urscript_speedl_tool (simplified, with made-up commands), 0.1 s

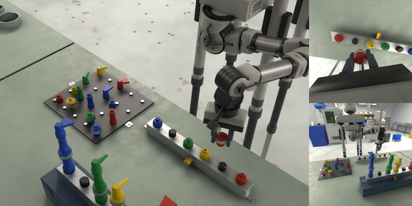R 198 828 744, 1 100 0, -94 1 34, 34. Base. Camera 966, 0 67 74, 100 0 0

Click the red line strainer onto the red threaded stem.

speedl(in_tool([0.113, -0.191, -0.028, 0.07, -0.03, -0.12]), a=5)
rq_move(200)
set_base([0.000, 0.000, 0.00])
